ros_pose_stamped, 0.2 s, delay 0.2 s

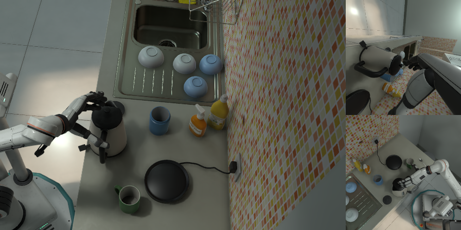R 235 423 282, 46 68 -58, -87 46 -15, 136, tips 21 -26 169, 30 159 171, 6 159 172, -18 160 166, -40 157 139. Camera 921 -21 1599, -36 43 -83, 65 75 10
pose: {position: {x: 0.2349, y: 0.4226, z: 0.2817}, orientation: {x: -0.487, y: 0.742, z: 0.177, w: 0.426}}
gripper: {position: 0.1363}
thumb: {thumb_x: 0.0213, thumb_y: -0.0256, thumb_z: 0.1691}
index: {index_x: 0.0298, index_y: 0.1588, index_z: 0.1708}
middle: {middle_x: 0.0056, middle_y: 0.1590, middle_z: 0.1718}
ring: {ring_x: -0.0178, ring_y: 0.1604, ring_z: 0.1664}
little: {little_x: -0.0396, little_y: 0.1566, little_z: 0.1393}

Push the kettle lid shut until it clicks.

pose: {position: {x: 0.2161, y: 0.4413, z: 0.2396}, orientation: {x: -0.488, y: 0.740, z: 0.183, w: 0.425}}
thumb: {thumb_x: 0.0212, thumb_y: -0.0256, thumb_z: 0.1686}
middle: {middle_x: 0.0056, middle_y: 0.1592, middle_z: 0.1718}
little: {little_x: -0.0396, little_y: 0.1569, little_z: 0.1396}
